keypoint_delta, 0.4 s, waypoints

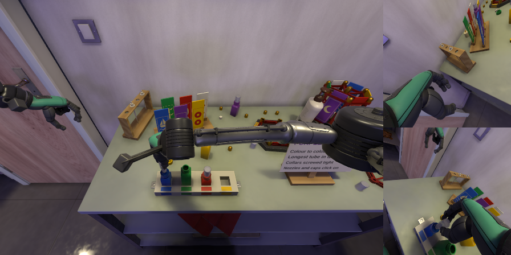R -89 401 263, -2 100 -1, -49 0 87, 15, tips 15 31 124, 24 60 126, 6 61 125, -10 43 56, -22 41 51. L -459 394 429, 0 100 1, -50 1 -86, 38, tips 15 -20 125, 23 -74 125, 6 -73 125, -10 -40 66, -21 -39 60. Base. Head 0 40. Camera 1361, 0 70 72, 100 0 0

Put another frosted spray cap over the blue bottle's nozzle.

R500511501493499511507499486t503521493i498487496m499492497r501499501l501500501 L500500500502500504498500496t500500500i500500500m500500501r500500499l500500500 B500500500
